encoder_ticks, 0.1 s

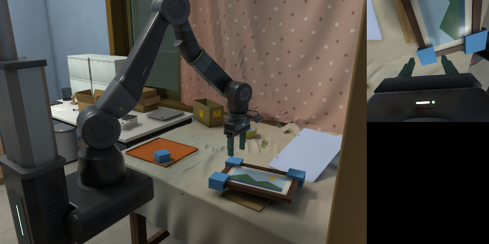R joints 25 43 89 0 47 69, 480 -265 120, 0 0 -100, -100 7 0, 70. Torso joints 448. Base. Camera -461 -758 572, 74 59 -31, 62 -79 -2
2329,2542,3065,2047,2581,2835,70,448,0,0,2048

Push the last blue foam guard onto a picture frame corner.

2251,2502,3149,2046,2540,2953,70,448,0,0,2048
